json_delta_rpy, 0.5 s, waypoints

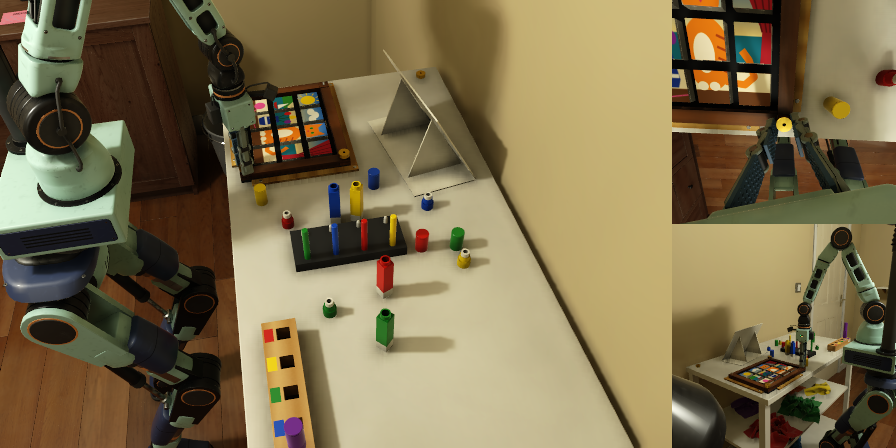R 320 140 852, 0 0 -100, 31 -95 0, 24. Base. Camera 385 -901 1730, 8 68 -73, 99 -17 -4

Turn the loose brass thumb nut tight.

{"arm": {"position": {"x": -0.5, "y": 0.1, "z": -1.1}, "rotation": {"roll": -0.2, "pitch": -0.2, "yaw": -67.0}, "grip": 0.06}, "base": {"forward": -0.1, "left": 0.0, "turn_left": 0.0}}
